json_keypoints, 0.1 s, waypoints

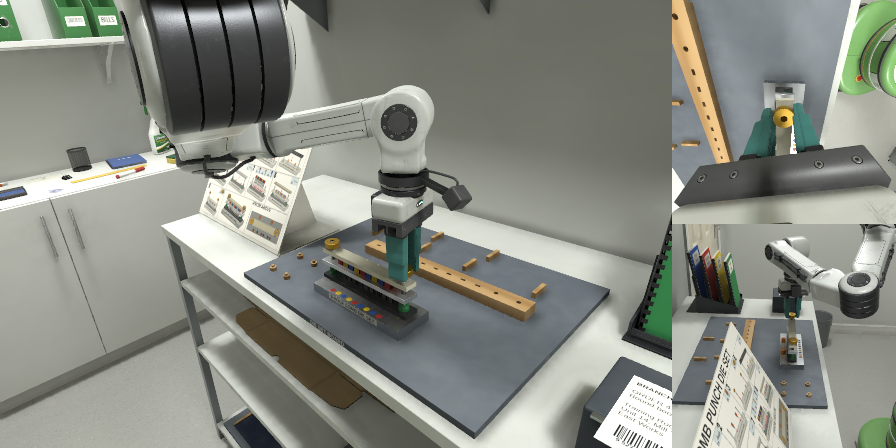R 598 34 122, 0 0 -100, -98 -20 0, 26. Base. Camera 169 -333 443, 58 71 -40, 75 -66 -7
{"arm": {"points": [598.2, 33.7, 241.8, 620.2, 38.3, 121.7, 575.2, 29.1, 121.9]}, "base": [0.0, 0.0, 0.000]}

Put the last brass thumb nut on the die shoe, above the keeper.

{"arm": {"points": [597.7, 33.8, 239.7, 607.6, 35.7, 119.7, 587.6, 31.8, 119.7]}, "base": [0.3, -0.1, 0.000]}
